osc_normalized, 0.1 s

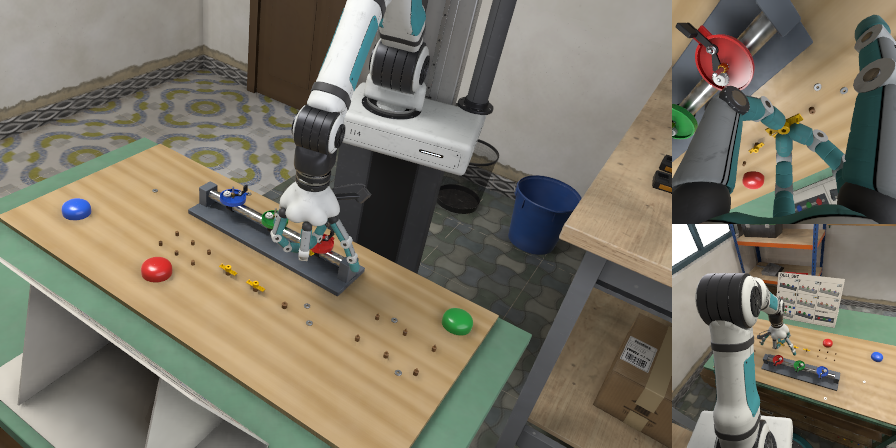R 558 -11 104, 1 0 -100, 95 -31 1, 9, tips 0 -12 132, 94 -30 143, 7 11 133, -8 11 132, -94 -30 143. Base. Camera 1397 268 812, -78 -21 -58, -34 93 12

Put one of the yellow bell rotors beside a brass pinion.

[-0.115, 0.008, 0.012, 0.000, 0.000, 0.000, 1.00, 0.000, 0.000, 0.000, 0.000, 0.000, 0.000, 0.000, 0.000, 0.000, 0.000, 0.000, 0.000, 0.000, 0.000, 0.000, 0.000, 0.000, 0.000]
